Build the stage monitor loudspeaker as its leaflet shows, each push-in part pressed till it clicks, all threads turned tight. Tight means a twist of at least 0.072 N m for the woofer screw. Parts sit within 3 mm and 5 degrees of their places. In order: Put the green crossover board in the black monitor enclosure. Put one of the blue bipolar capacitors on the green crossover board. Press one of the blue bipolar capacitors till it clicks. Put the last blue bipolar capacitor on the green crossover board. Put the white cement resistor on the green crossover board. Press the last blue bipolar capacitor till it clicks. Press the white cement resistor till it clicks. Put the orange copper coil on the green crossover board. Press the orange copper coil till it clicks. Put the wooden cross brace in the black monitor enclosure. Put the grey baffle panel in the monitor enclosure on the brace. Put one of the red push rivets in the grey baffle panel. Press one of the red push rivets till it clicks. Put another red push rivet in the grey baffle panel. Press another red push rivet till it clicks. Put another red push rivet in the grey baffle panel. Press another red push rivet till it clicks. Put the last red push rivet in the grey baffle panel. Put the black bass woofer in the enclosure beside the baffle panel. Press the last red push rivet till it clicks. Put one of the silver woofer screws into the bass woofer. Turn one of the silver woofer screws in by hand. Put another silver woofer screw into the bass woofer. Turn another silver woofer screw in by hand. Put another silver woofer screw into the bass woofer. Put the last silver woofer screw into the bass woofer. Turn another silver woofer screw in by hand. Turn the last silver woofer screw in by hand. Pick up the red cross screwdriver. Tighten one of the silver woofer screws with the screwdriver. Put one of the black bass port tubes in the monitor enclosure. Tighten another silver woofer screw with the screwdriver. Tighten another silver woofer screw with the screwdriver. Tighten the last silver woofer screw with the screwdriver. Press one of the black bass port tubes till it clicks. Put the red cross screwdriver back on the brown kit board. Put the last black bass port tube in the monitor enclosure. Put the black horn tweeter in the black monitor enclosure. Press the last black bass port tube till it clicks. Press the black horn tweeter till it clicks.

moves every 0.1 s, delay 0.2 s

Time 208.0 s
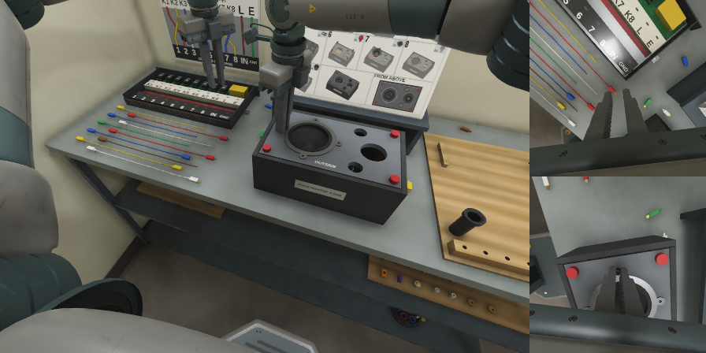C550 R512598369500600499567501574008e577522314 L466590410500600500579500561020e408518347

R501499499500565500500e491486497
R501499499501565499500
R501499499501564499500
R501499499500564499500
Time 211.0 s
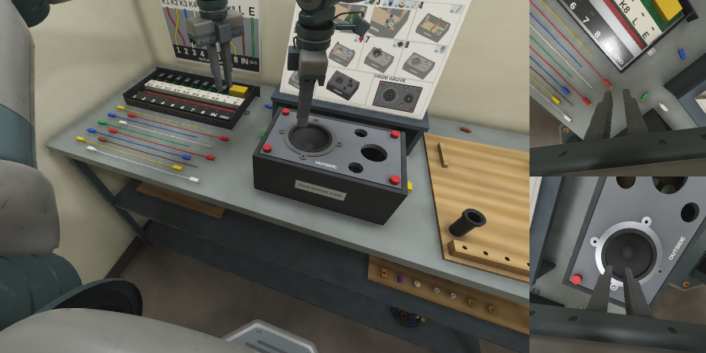C550 R527591368500600500499500400020e577500305 L474591405500600500579500561020e410518347

R565499490500476500500 L557498466e534492507
R565499491500477500500 L557498467e538493507
R566499491500477499500 L557498467e540493506
R567498491500477499500 L557499466e542493505
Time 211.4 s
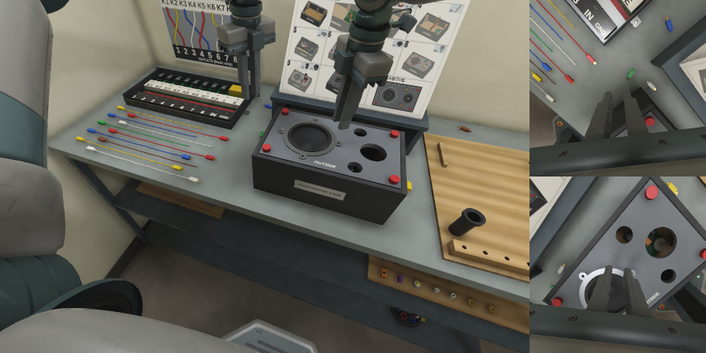C550 R550591365500600500528500404020e596500299 L494591394500600500579500561020e420514349

R566498491500476499500 L557499466e544494504
R566498491500476500500 L557498466e546495503
R566499491499476500500 L557499466e548495501
R566499491500477500500 L557499466
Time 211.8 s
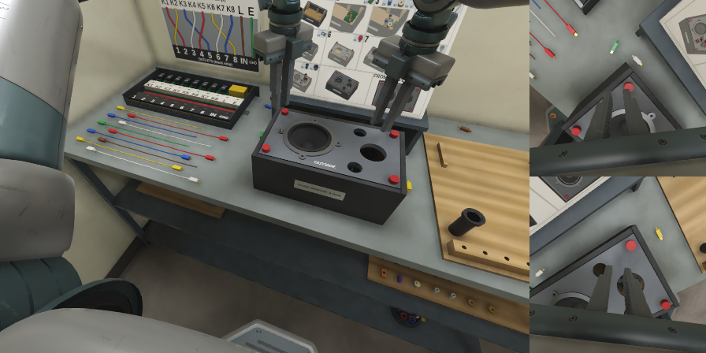C550 R573591363500600500554500416020e613503292 L513590383500600500579500561020e434510351

R565499491500477499500 L557499467
R562499492500477499500 L554499468
R551499493500480499500 L545499473
R538499495500485500500 L532500480
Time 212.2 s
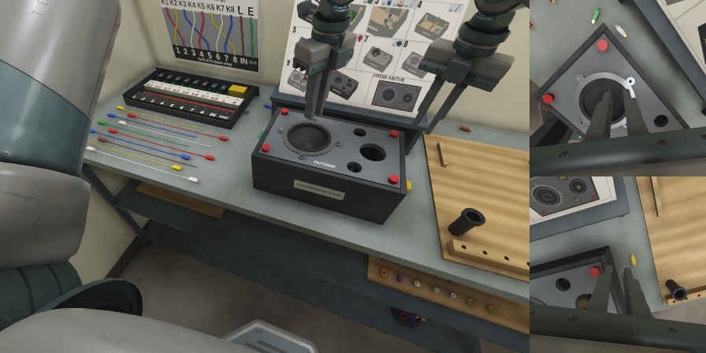C550 R593590361500600500573500432020e627508283 L531590373500600500579500561020e450508351

R521498496500491500500 L517499489e519500497
R508498498
hold
R498499500500500499500
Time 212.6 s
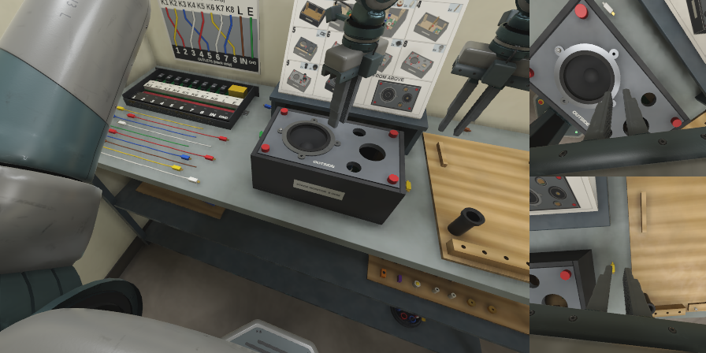C550 R609590359499600500586501449020e634512278 L545590366500600500579501561020e462508350

hold
R499499499
hold
hold
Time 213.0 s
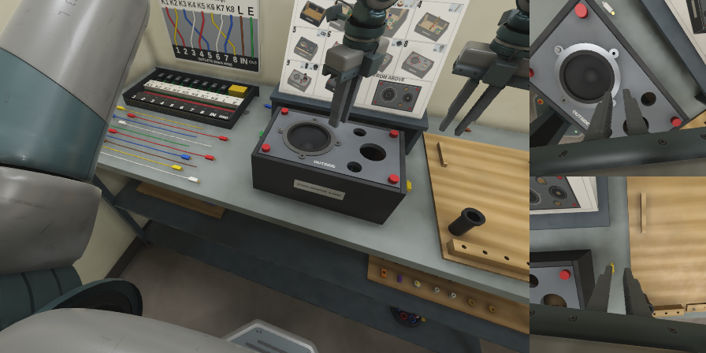C550 R609590359500600500586500449020e635512278 L545590366500600500579500561020e462507349

L497499500
hold
hold
hold
hold
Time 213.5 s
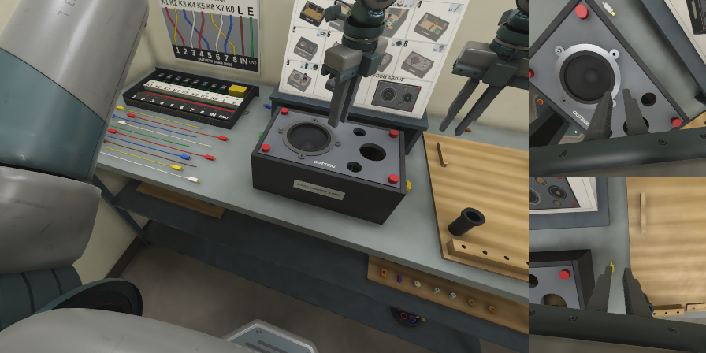C550 R609590359500600500586500449020e635512278 L544590366500600500579500561020e462507349

B500498497
B499492487
B498483473
B498474458
B497467446
